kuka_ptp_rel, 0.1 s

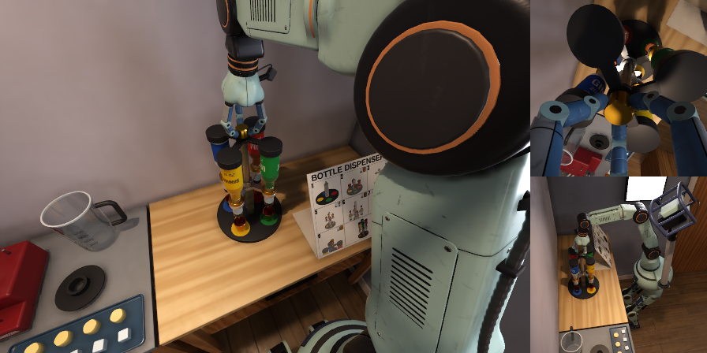R joints -5 10 81 2 75 -169, 498 53 392, 11 6 -99, -99 12 -11, 28, tips 0 -22 147, 19 11 146, -19 11 147. Torso joints 282. Base. Camera 46 179 712, 63 -26 -73, -39 -92 0

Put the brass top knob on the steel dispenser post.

PTP_REL {A1 -0.03, A2 -0.09, A3 0.27, A4 -0.01, A5 -0.19, A6 0.02}
GRIP(13.3)
